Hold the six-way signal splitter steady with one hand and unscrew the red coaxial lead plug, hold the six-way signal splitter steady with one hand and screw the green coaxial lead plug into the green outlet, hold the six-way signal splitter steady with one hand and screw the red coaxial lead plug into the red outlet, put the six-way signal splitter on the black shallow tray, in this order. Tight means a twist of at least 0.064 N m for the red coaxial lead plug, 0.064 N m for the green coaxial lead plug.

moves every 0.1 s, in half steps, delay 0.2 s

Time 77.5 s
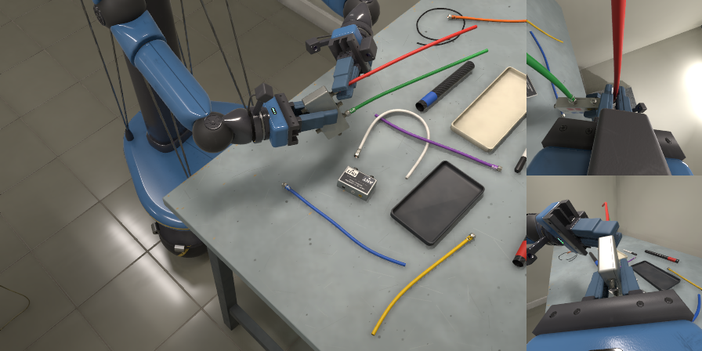C556 R529690417596505527527487405024e426664462 L531677415477505403452413507010e500661535

L500502500545476518500
L500500500545476518500
L500500500545476518500
L500504500556472523500
L500506500568466527500
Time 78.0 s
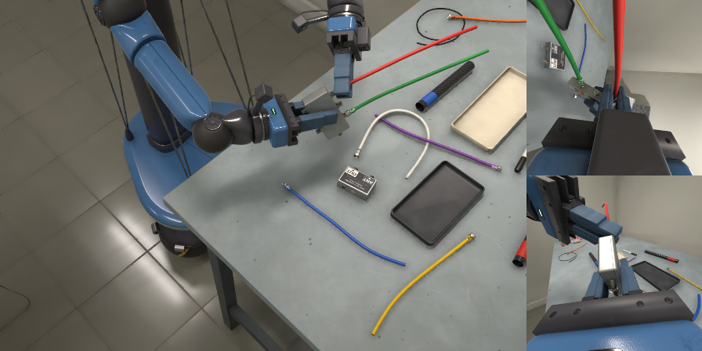C556 R529690417596505527527488405024e425664462 L532679415495545411469415458010e495662537

L501508502576460529500
L502508506585454530500
L499504510579456529500
L498500511563466523500
L495498511540478514500
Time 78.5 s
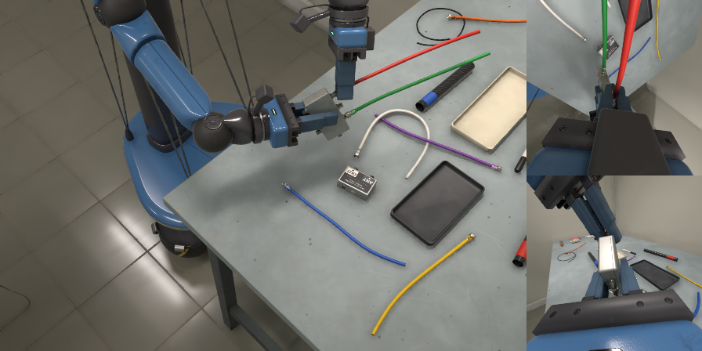C556 R529690416596506526526489404024e425664462 L533681417501593462512462408010e502652514

L496496508518490505500
hold
L497498502501500502500
hold
hold
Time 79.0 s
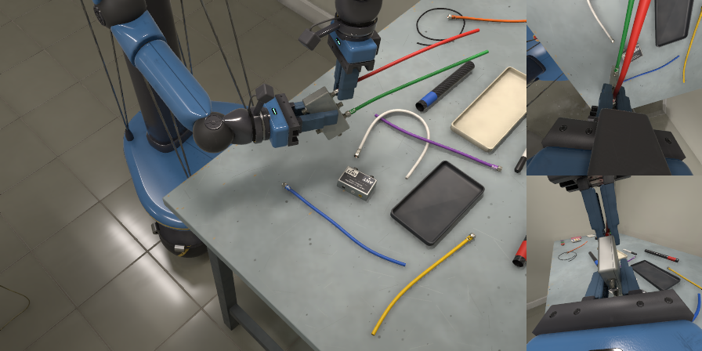C556 R529690417596506527527488405024e426664462 L532682419497599486527488404010e506641500

hold
hold
L498498501500500500511
hold
hold
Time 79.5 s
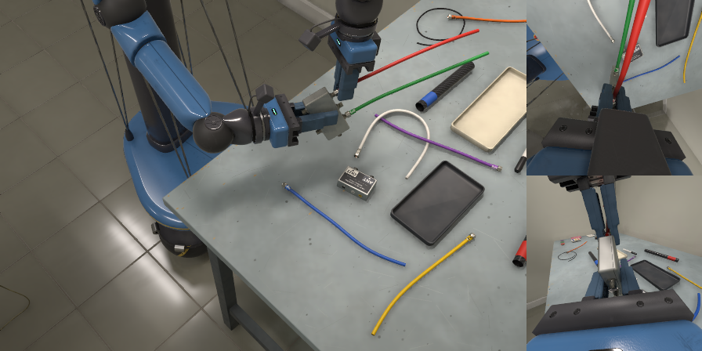C556 R529691417596506527527488405024e425664462 L532682419497599487527488405010e506641499

hold
L500500500488506496500
L501500497469516489500
L501500494445528481500
L502496492423540474500
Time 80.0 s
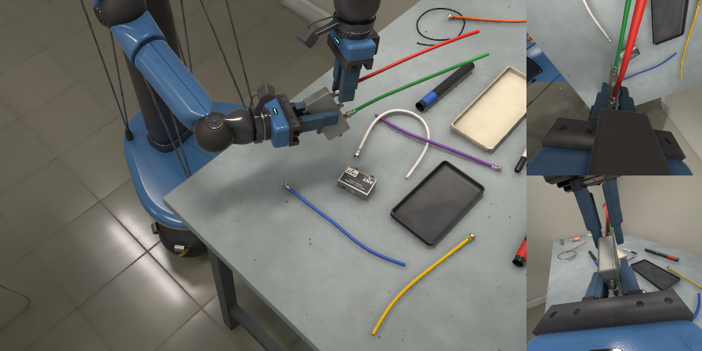C556 R529691417596507527527488405024e426664462 L532682418498598480523481405021e505642501

L498492494416544471500
L498490494419540472500
L497490492424538476500
L498492494435532478500
L499494496447524482500
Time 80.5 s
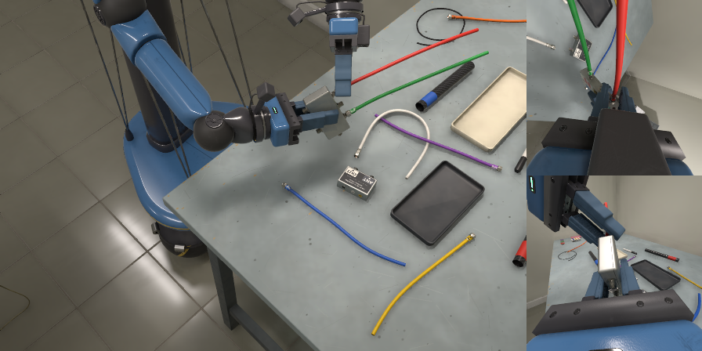C556 R529690417596507527527488405024e426664462 L532680416499561421480422440021e497660530

L499496498451522484500
L500496500451522484500
L500494500453524483500
L497492499454524485500
L496492501454524485500
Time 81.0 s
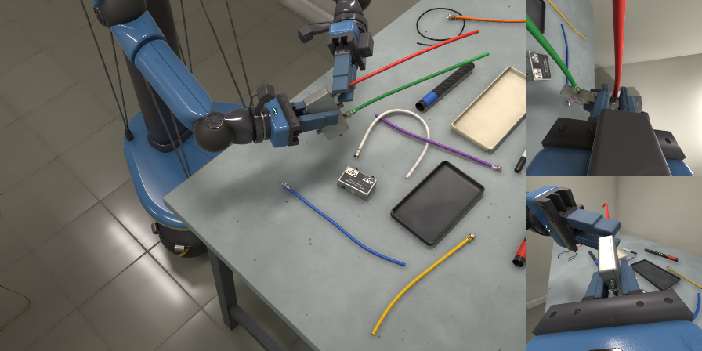C556 R529691417596507527527488405024e426664462 L531679415483518403457410491021e496662539

L497490499453522483500
L497490499456520484500
L497492502460520486500
L498494504473514492500
hold
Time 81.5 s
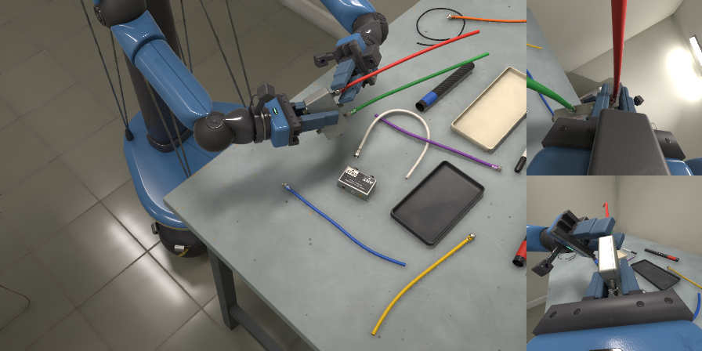C556 R529691417596507527527488405024e426664462 L531677415463480409448424538021e506657528

L497500502499500498500
hold
hold
hold
hold
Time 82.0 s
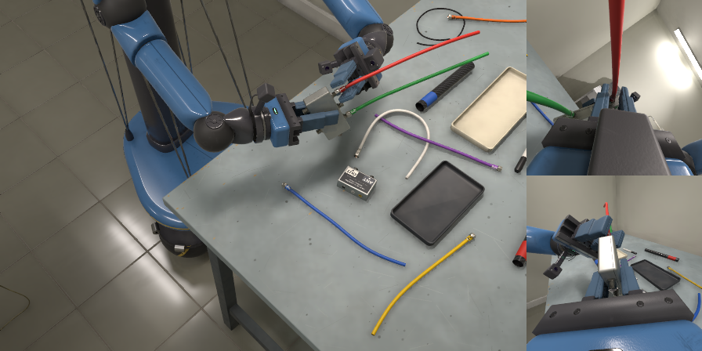C556 R529691417596507527527488405024e426664462 L531676416459474413447429546021e511653522

L500500500500500500479
hold
hold
hold
hold
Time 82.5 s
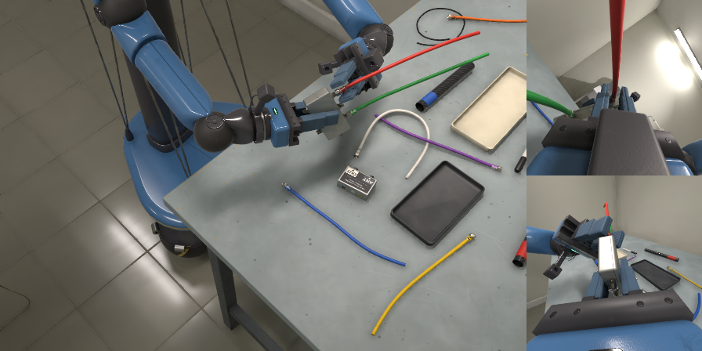C556 R529691417596507527527488405024e426664462 L531677416459474413447429546021e511653522

hold
hold
L499500498512496504500
L499498498528488510500
L497498502535482513500
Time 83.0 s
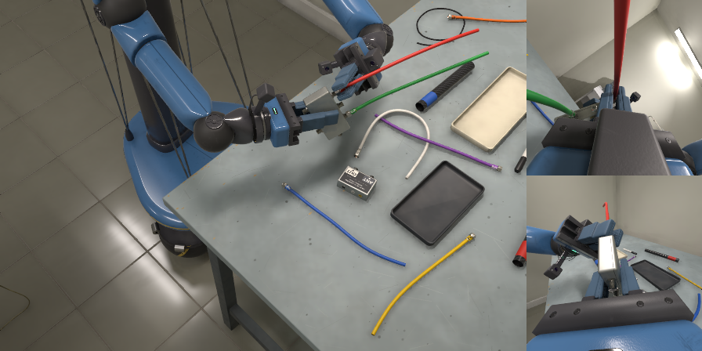C556 R529691417596506527527488405024e426664462 L531677415460477411448426543010e510655524

L497498502539480515500
L498500501544480516500
L502500499544478516500
L502502499544478516500
L502502499545478518500
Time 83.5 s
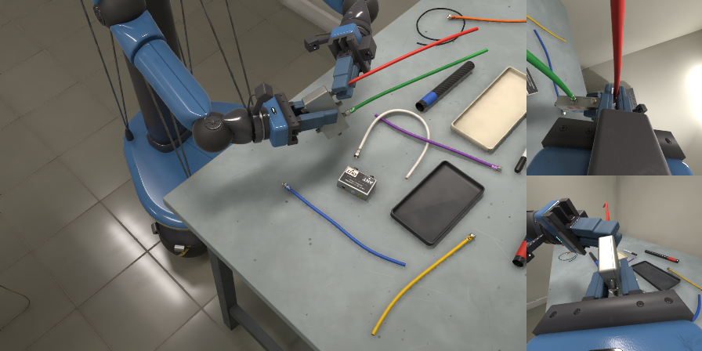C556 R529690417596505527527487405024e426664462 L531677415478508403453412504010e499661536

L500500500545476518500
L500500500545476518500
L500502500548476519500
L500504500559470524500
L501506502571464528500
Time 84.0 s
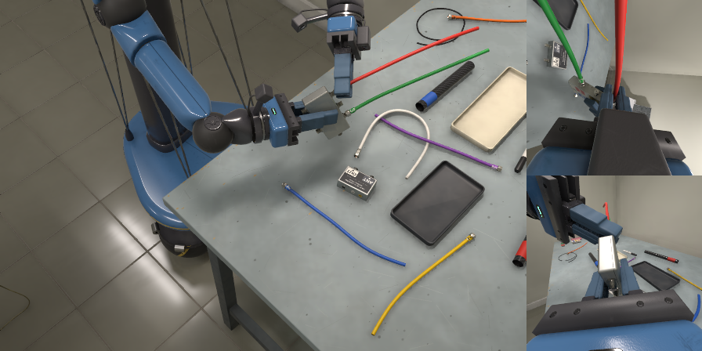C556 R529690417596505527527488405024e426664462 L532679416496548412471415455010e495662537

L502508503579458529500
L502508506585454530500
L499502510575460527500
L496500512558468519500
L495498511534482511500
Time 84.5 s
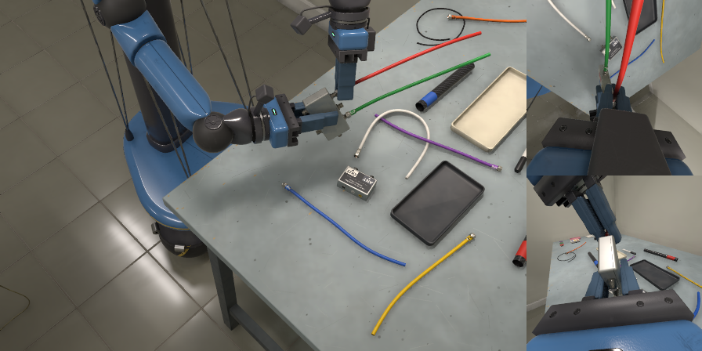C556 R529690416596506526526489404024e425664462 L533682417501594466514466407010e502651512

L497496507513494506500
hold
hold
hold
hold
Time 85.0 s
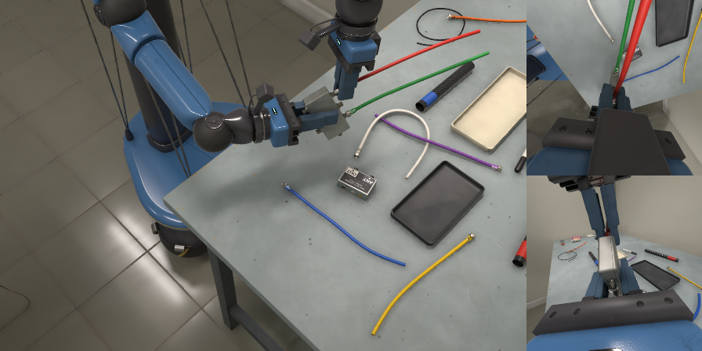C556 R529690417596506527527488405024e426664462 L532682419497599487527488405010e506641499

hold
L498498501500500500511
hold
hold
hold
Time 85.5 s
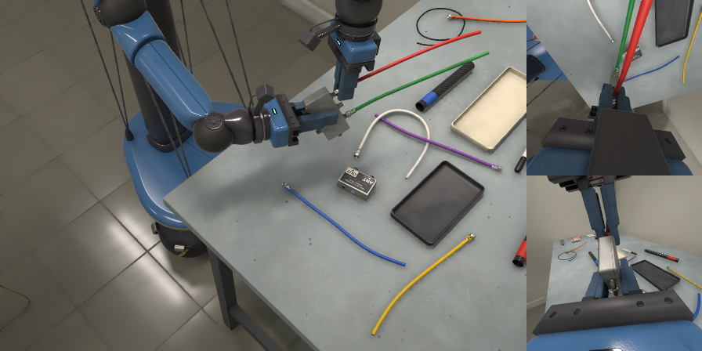C556 R529691417596506527527488405024e426664462 L532682419497599486527488405010e506641500

hold
hold
hold
hold
L500498500497502499500
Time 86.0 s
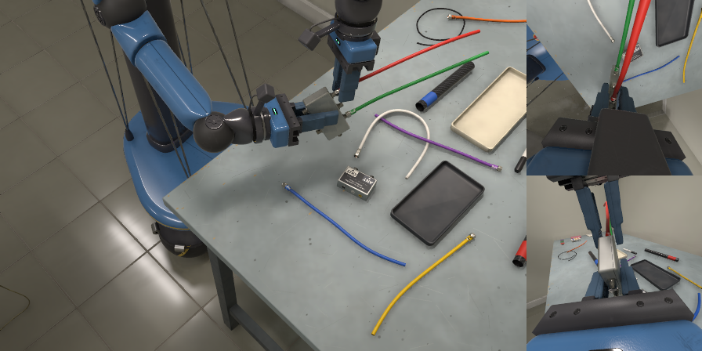C556 R529691417596507527527488405024e426664462 L532682419497599487527488405021e506641500

L499500498481510493500
L501500497460520486500
L501500494436532480500
L502496492419542472500
L498492494416544471500
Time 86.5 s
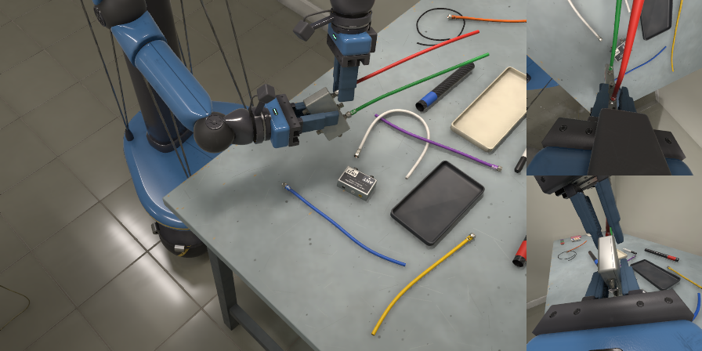C556 R529691417596507527527488405024e426664462 L532682417502591459510459410021e502651513

L496490493419542472500
L498490494427534476500
L501492494440528482500
L499494496450524483500
L499496498453522483500
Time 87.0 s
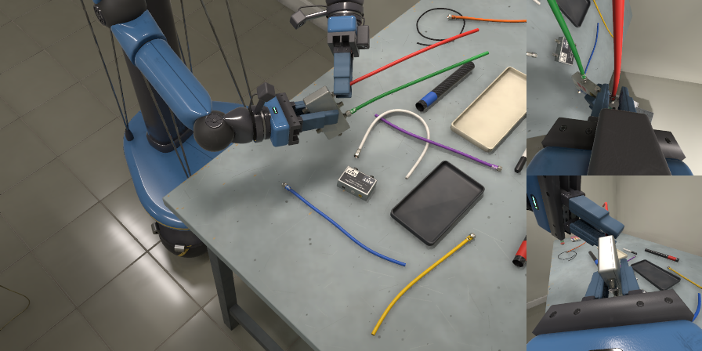C556 R529691417596507527527488405024e426664462 L532679416495547412472415456021e496662535

L498496501453522483500
L498492501453524483500
L497492499453524483500
L497492499451524484500
L498492501454522485500
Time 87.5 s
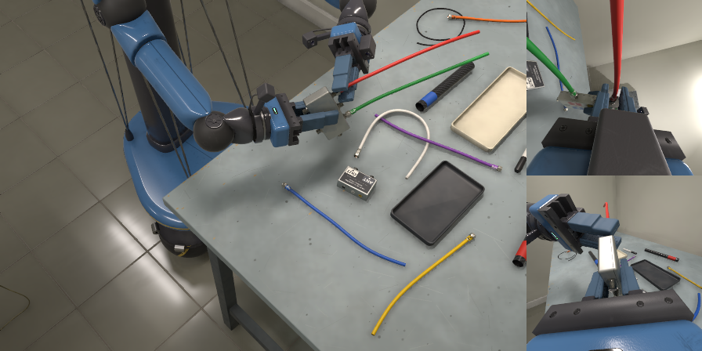C556 R529691417596507527527488405024e426664462 L531678415477507403453412505021e498662537

L497492502460520486500
L497492502465518487500
L497494502478510493500
hold
L497500502
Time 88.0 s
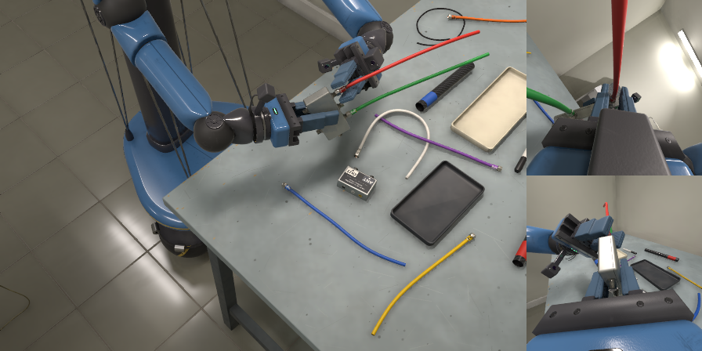C556 R529691417596507527527488405024e426664462 L531676416459475412448428545021e510654524

hold
hold
hold
hold
hold
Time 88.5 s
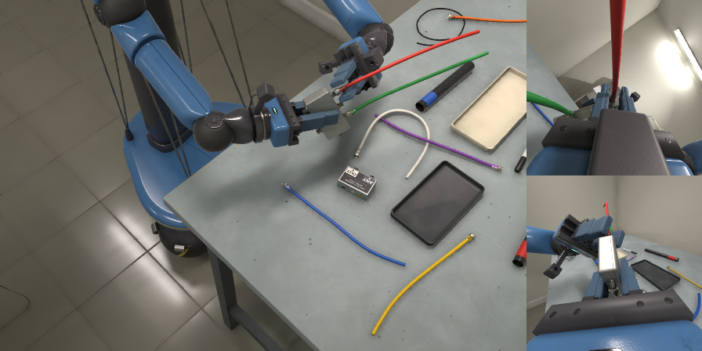C556 R529691417596507527527488405024e426664462 L531676416458474413448428546021e512653522

hold
hold
L500498500500500500479
hold
L500500500
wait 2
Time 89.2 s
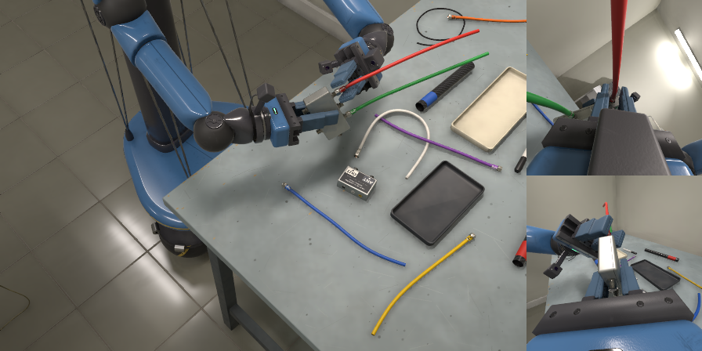C556 R529691417596507527527488405024e426664462 L531676416458474413448428546021e512653522

hold
hold
L498498501509496503500
L498500501524488508500
L497498502534484511500
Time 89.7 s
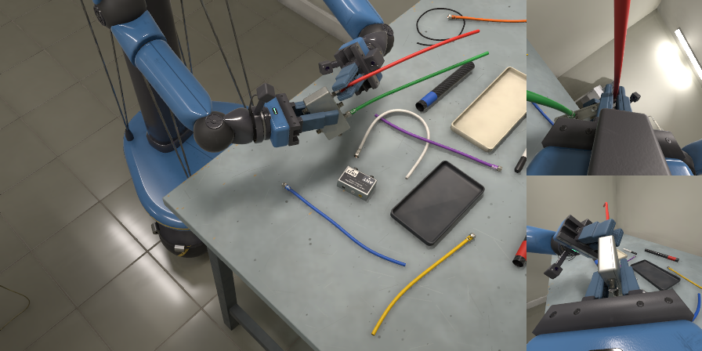C556 R529691417596507527527488405024e426664462 L531677416458474413448428546010e512653522

L497498502538482514500
L498500501542478516500
L500502500545478518500
L502500499545478518500
L502500499545478518500
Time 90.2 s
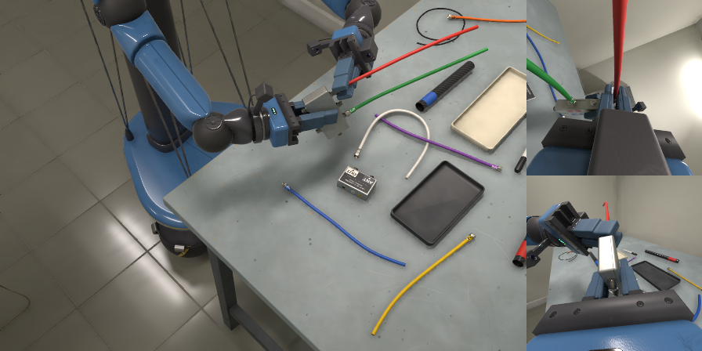C556 R529690417596505527528487405024e426664462 L531677415475501403451414511010e499661536

L500500500545478518500
L500500500544476519500
L500502500545476518500
L500504500558472522500
L501504502570464526500
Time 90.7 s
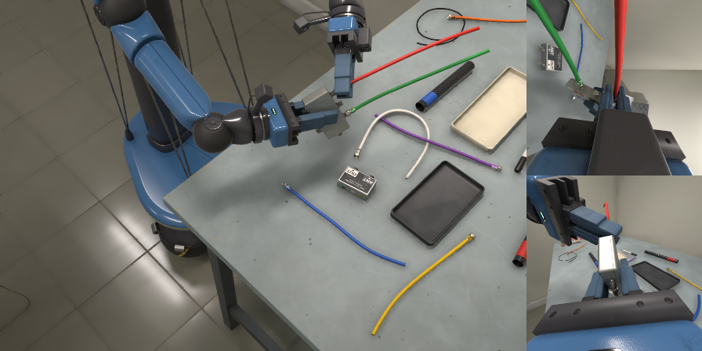C556 R529690417596505527527488405024e425664462 L532679415494542409468413462010e495662537

L502506503578458528500
L502508506585454530500
L499504510578458528500
L496500512562466521500
L495498511538478514500
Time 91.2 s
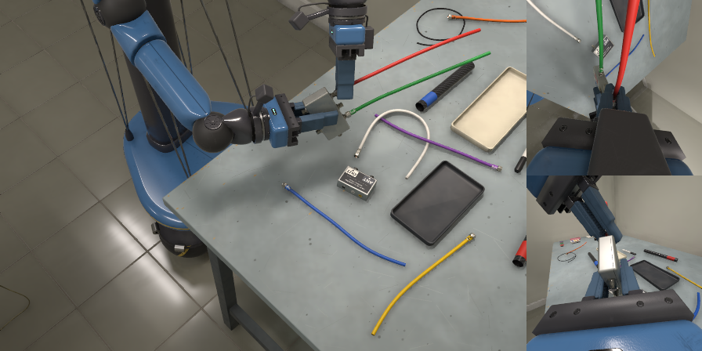C556 R529690416596506526526489404024e425664462 L533681417502590457508457410010e502651513

L496496508516490506500
hold
hold
hold
hold
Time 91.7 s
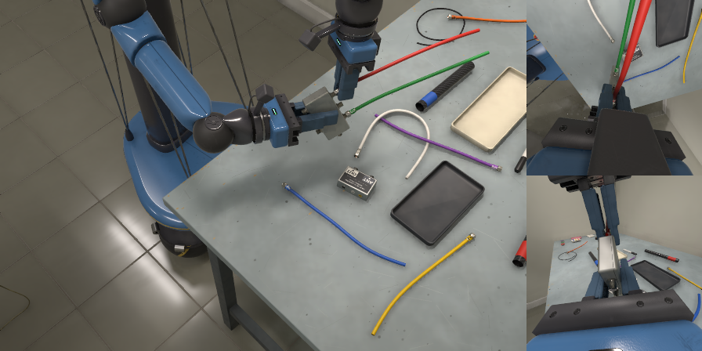C556 R529690417596506527527488405024e426664462 L532682419497599487527488405010e506641500

L499498498500502500511
hold
hold
hold
hold
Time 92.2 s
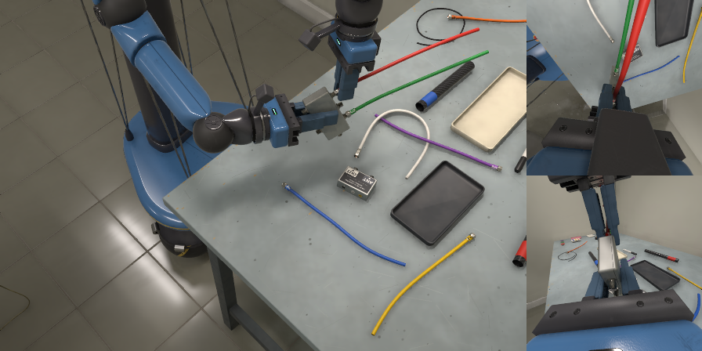C556 R529690417596506527527488405024e426664462 L533682419497599487527488404010e506641500

hold
hold
L500500500487506494500
L501498497467516486500
L502500496445526474500
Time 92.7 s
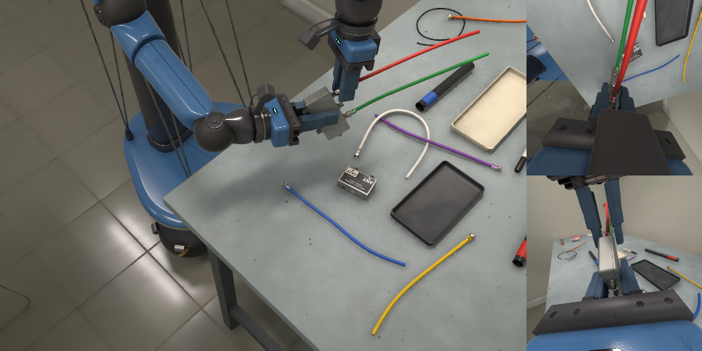C556 R529691417596507527527488405024e426664462 L532681419497599487527488404021e506641499

L503496493424534464500
L498492494414536461500
L497490495415534462500
L498490497424530468500
L501492497444520477500
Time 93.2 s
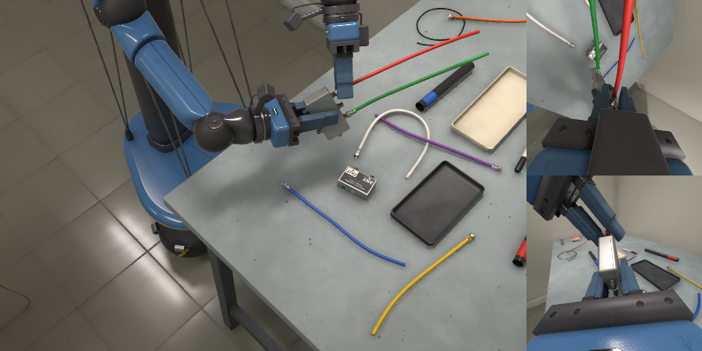C556 R529691417596507527527488405024e426664462 L533681417509575435493435424021e497659526

L502496496458512484500
L501496497465512487500
L498496501466512489500
L497496502466512489500
L498496501468512488500
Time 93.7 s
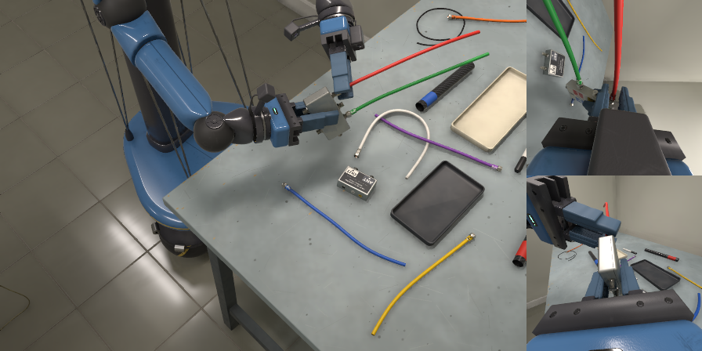C556 R529691417596507527527488405024e426664462 L532679416505531405466411469021e492664542

L500496500468512488500
L500496500466512489500
L497494499466512489500
L498494501466510489500
L499492503467510490500
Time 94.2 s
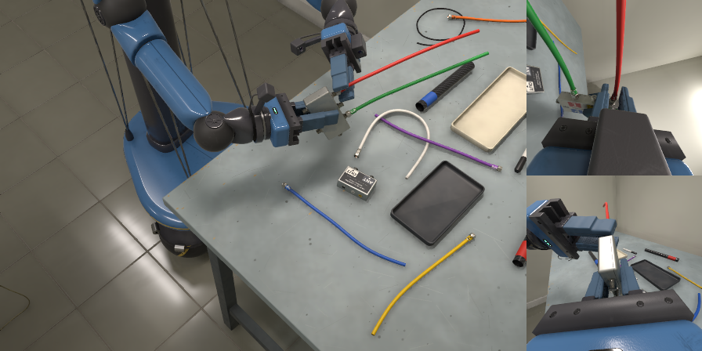C556 R529691417596507527527488405024e426664462 L532678416495501400454411502021e493663542

L498494501467512490500
L498494501465512490500
L498494501465512490500
L499496503473510492500
hold
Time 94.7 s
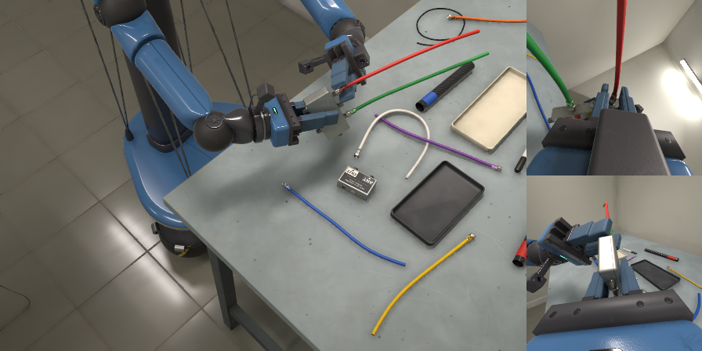C556 R529691417596507527527488405024e426664462 L531677416483470406448422535021e501659531

hold
L497498502
hold
hold
hold
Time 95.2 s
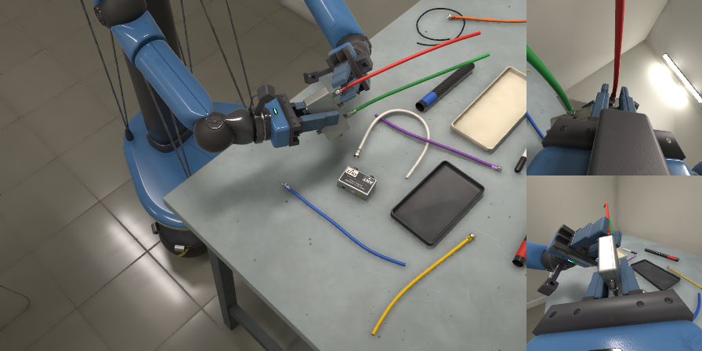C556 R529691417596507527527488405024e426664462 L532676417478459411447429546021e507655523

hold
L500500500500500500479
L498498501
hold
hold
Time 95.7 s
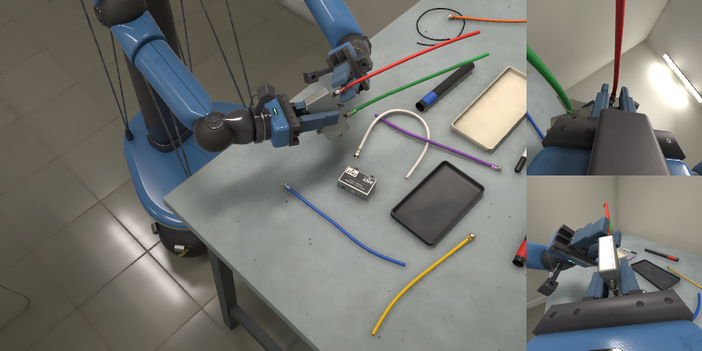C556 R529691417596507527527488405024e426664462 L532677417478459411447428546021e507655523

hold
hold
L500500500506498501500
L499502498517492508500
L498502501527488511500
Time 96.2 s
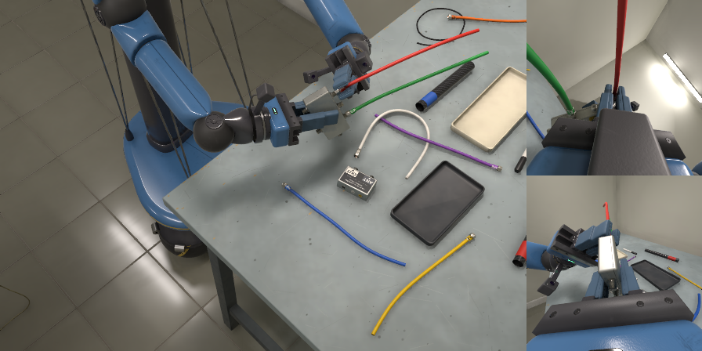C556 R529691417596506527527487405024e426664462 L532677417478460411447428546010e507655523

L497500502531486511500
L498500501534484511500
L498502501535484513500
L500504500535484513500
L500502500532484512500
